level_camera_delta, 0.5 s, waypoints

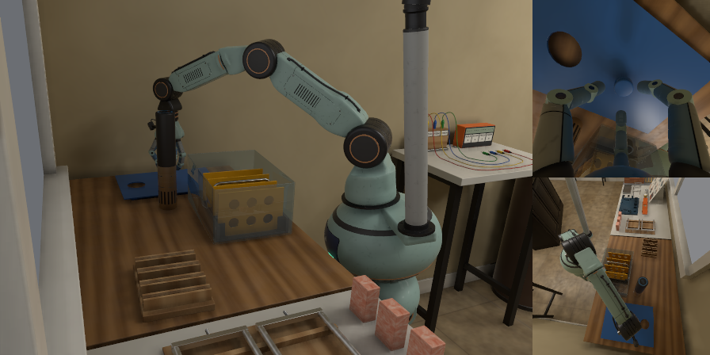R -303 478 1470, 0 100 0, 92 0 40, 54, tips 0 -35 146, 30 17 147, -31 17 146. Base. Camera 553, 1 33 94, 100 -4 0

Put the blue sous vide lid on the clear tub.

R501529501499499500482t500512500i490494500m510494500 B500500500
